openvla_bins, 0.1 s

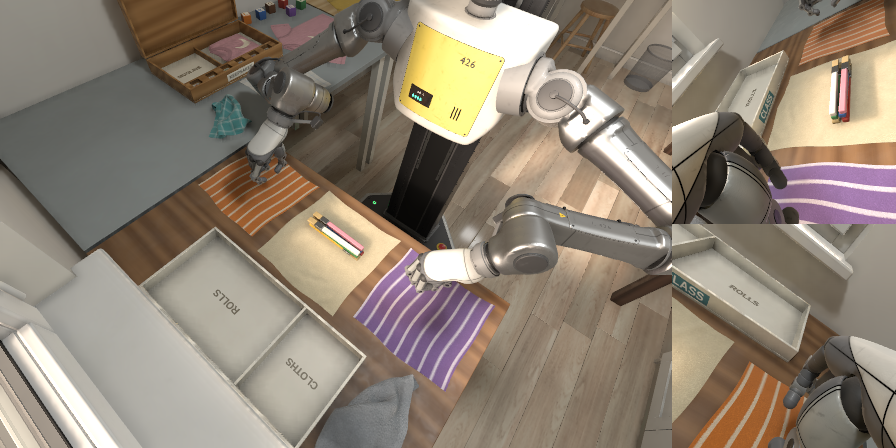R -173 -127 886, -5 56 83, -69 58 -43, 17, tips 16 27 122, 17 74 123, 7 47 80, -11 44 71. L 197 126 727, -6 55 83, 99 10 1, 9, tips 17 -32 123, 18 -69 124, 7 -47 80, -11 -44 71. Base. Camera 774, 6 -56 -83

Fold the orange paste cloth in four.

115 120 132 128 128 128 46 128 128 128 128 128 128 128 128 128 128 128 128 128 128 128 128 128 128 23 128 128 128 128 128 128 128 128 128 128 128 128 128 128 128
